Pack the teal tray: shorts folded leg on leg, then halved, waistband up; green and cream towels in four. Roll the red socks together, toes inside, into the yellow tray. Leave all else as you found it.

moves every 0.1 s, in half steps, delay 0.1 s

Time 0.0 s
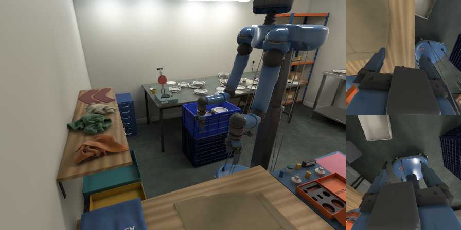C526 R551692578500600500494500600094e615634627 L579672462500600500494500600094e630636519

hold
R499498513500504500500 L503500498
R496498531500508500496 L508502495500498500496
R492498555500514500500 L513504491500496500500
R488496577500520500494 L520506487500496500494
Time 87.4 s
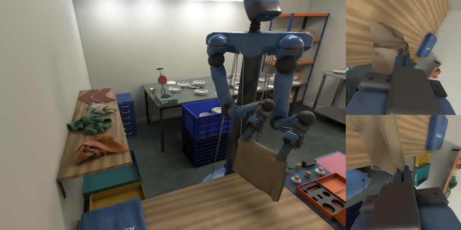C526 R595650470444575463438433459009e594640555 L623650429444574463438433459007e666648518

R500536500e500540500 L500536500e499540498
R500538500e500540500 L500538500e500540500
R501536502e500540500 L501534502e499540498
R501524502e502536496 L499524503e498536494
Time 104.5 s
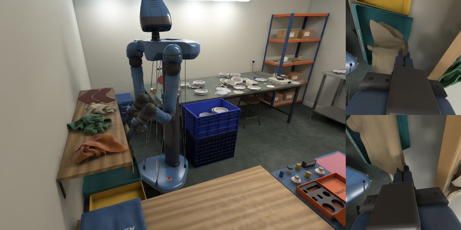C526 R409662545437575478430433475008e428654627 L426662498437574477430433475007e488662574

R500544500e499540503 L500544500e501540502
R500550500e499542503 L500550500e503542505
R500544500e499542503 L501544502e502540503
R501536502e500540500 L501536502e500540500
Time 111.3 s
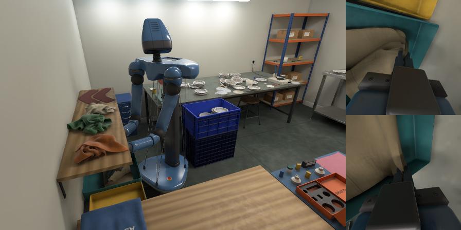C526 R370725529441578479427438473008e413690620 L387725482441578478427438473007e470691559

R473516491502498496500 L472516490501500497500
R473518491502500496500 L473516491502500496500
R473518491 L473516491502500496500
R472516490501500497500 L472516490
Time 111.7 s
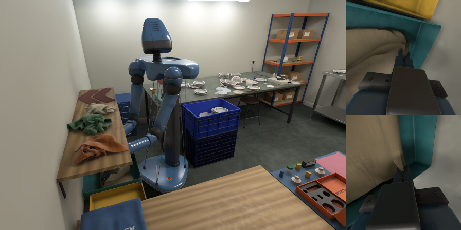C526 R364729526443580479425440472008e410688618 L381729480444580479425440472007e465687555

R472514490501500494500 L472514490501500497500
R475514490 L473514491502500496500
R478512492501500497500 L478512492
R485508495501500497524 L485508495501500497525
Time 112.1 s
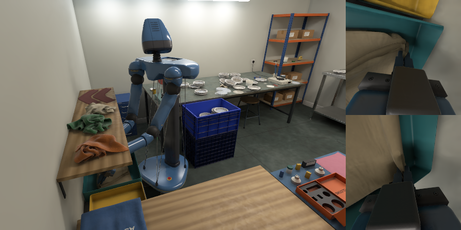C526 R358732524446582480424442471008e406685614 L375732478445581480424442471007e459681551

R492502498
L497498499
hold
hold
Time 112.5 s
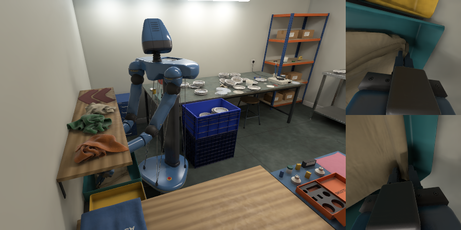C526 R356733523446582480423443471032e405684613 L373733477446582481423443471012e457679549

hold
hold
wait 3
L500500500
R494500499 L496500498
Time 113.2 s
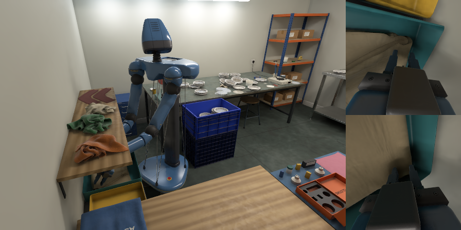C526 R356733524446582480423443471032e405684613 L373733477446582481423443471032e457679549

R491500497 L491500497
R485500495 L485502495
R481502493500500500503 L482502495500500500503
R481502493 L481500493
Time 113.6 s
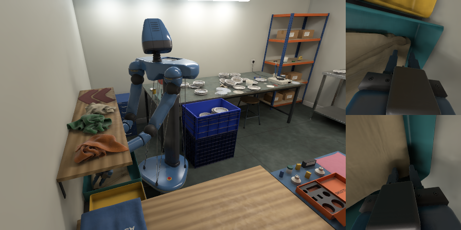C526 R354733523446582480423443471032e404683612 L371733476446582481423443471032e455677548

R481502493 L481502493
R480502494 L478502492
R481500493 L480502494
R484500494 L485502495
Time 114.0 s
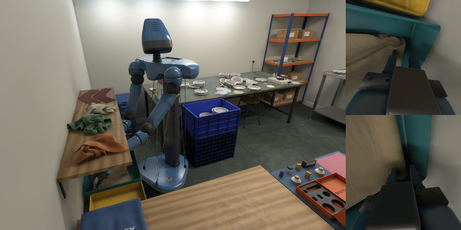C526 R349734521446582480423443471035e402681610 L366734474446582481423443471035e451671545

R489502498 L491500497
R494500499
hold
hold
L500500500
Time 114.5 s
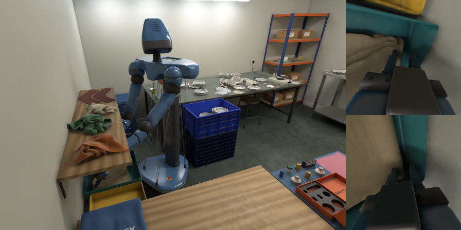C526 R347734520446582480423443471035e400679608 L365734474446582481423443471035e449667543

hold
hold
R506482501 L504484502
R511462502498500501500 L509468503498500501500
R519440507 L519452507
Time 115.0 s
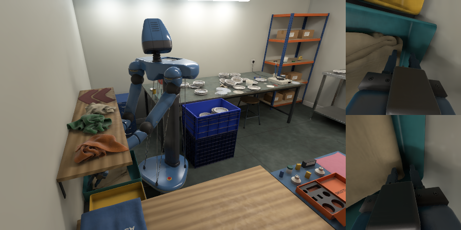C526 R348732520446582480423443471035e401680609 L365732474446582480423443471035e449669543

R528428510497500502503 L528438510497500502503
R537426514491504501500 L537434514488508500500
R543430520483508496505 L545436519482516497505
R547434525478512492500 L550438523479520497500
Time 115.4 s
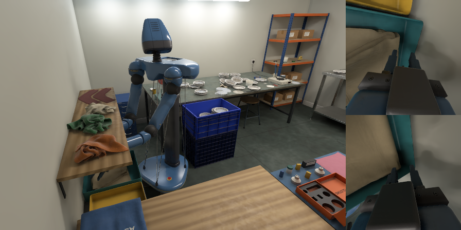C526 R355716523446581477423441476040e404683612 L372719477445580477422441478035e456678549

R547440529478512492500 L554440525478520495503
R549444535478512492500 L557444530478520495500
R549446540480512491503 L558448532478520495500
R550450544481510493500 L559454533480520494500
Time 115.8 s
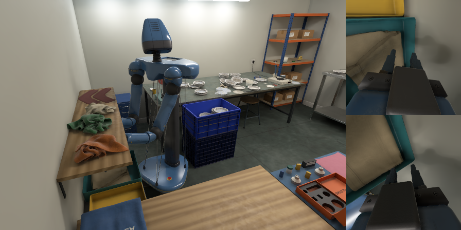C526 R365703530448579468418443493043e408689620 L384706483444578472419442500042e464687556

R551456546481510493500 L560456535480520494503
R550462549481510493500 L564460537481518496500
R549462550482510495503 L565464539481518496500
R492506495504498502500 L489502498503498501500
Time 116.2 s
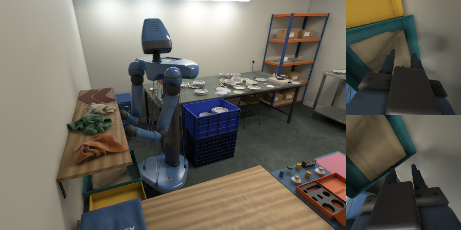C526 R376694540450577460415448506046e412694628 L398697490443576468418446520045e472693563

L460518478
hold
hold
hold
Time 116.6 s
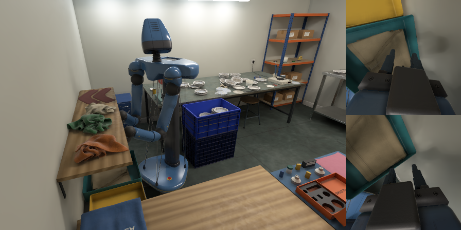C526 R373697538450578463415447503046e412694628 L394699489443576469418445516045e471693562

R514500507 L516496511
R522508512500500500503 L530502517498500501503
R531514516 L545506521
R542516518 L558506527500500500505
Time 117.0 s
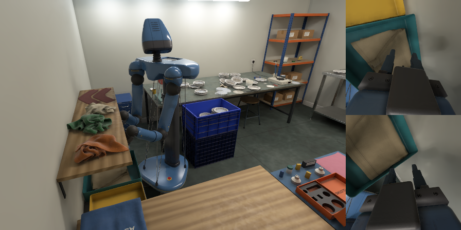C526 R377697540450578462415447503047e413695629 L399699491443576469418445516045e473694564

R549514521 L564504530
R553510523499500498500 L563500531503498501500
R556506524496496491500 L561498528505492504500
R556502521493492485500 L558496524510486508500
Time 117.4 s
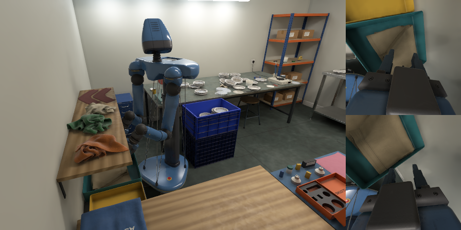C526 R388700545451578462415448503049e417697634 L413699498443576469418444514050e481699571

R557498518491488482500 L555490522514480510500
R560498519490486478500 L552484521515478512500
R560494519490486478500 L552478521514478515500
R560490519490486478500 L551472520514478515500
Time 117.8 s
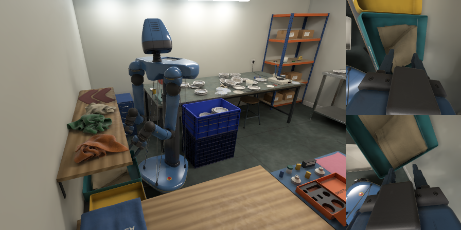C526 R401700550467581452408461498049e418700641 L425696503441574467423436496050e488701578

R562486519490486478500 L550468518515476512500
R562482519489488479500 L544466517515478512500
R550484515491490482500 L535470513512482511500
R535486511494492487500 L525478510507488507500
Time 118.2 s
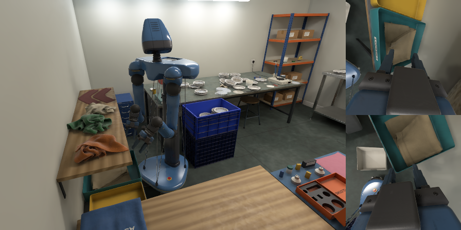C526 R415697554485581443403476491049e419701647 L436689507439571464432430477050e492702582

R518494505 L512488504504494502500
R506498501
hold
hold
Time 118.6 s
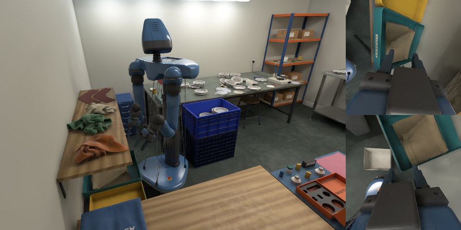C526 R418695555490581442403480489049e419702649 L438687508439571464435429472050e493702582

hold
R500496500 L501494502
R500488500e500488500 L500486500e501488502
R500478500e499476503 L500478500e502478503
R500470500e499470503 L500472500e502470503
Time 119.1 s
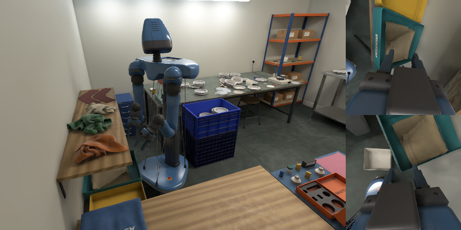C526 R418694555490581442403480489049e419700648 L438686508439570464435429472050e492701582

R501464502e500464500 L501464502e501464502
R500456500e499460498 L500454500e499460498
R500448500e500458493 L500448500e497458492
R500450500e500458496 L500452500e498458494
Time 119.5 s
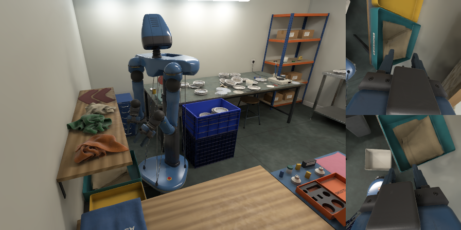C526 R418686555490581442403480489049e419692648 L438677508439570464435429472050e492693582

R500456500e499458498 L500456500e499458498
R500458500e498458501 L500458500e501458502
R500460500e499458503 L500458500e501458502
R500460500e499458503 L500458500e501458502
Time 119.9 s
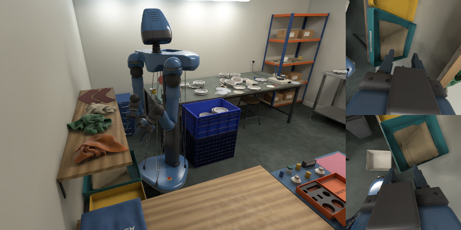C526 R418675555490581442403480489049e419683647 L438667508439571464435429472050e492684581

R500458500e500458500 L500458500e501458502
R500456500e500458500 L500456500e500458500
R500454500e500458500 L500456500e500458500
R500454500e500458500 L500456500e500458500
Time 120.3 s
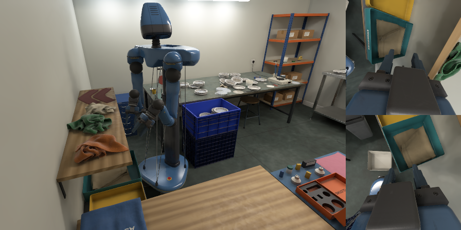C526 R418666555490581442403480489049e419673647 L438658508439571464435429472050e492674581

R500460500e499460503 L500458500e501460502
R500458500e498460501 L500458500e501460502
R501460502e499460503 L501460502e502460503
R501460502e499460503 L501460502e501460502
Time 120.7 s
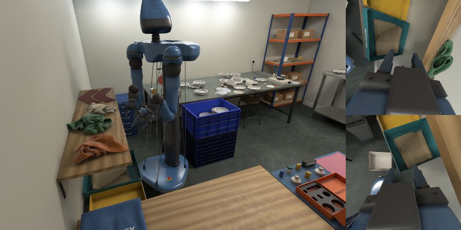C526 R418656555490581442403480489049e419664647 L438648508439571464435429472050e492665581

R500458500e500460500 L500458500e500460500
R500456500e499460498 L500456500e500460500
R500460500e500460500 L500458500e500460500
R500462500e499460503 L500460500e501460502
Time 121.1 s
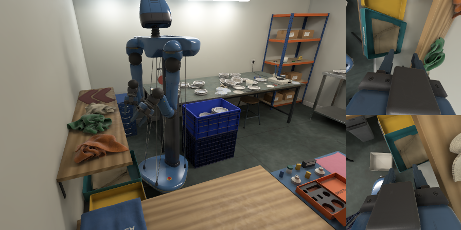C526 R418647555490581442403480489049e419655647 L438639508439571464435429472050e492656581

R500460500e498460501 L500460500e501460502
R500458500e500460500 L500460500e501460502
R500458500e500460500 L500458500e500460500
R500460500e499460503 L500460500e501460502
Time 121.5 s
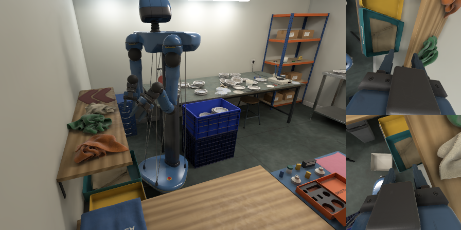C526 R418638555490581442403480489049e419646647 L438630508439571464435429472050e492647581

R500460500e499460503 L500460500e502460503
R500464500e499460506 L500464500e502460506
R501470502e499462510 L500470500e505462511
R501480502e500474507 L499478503e503472508
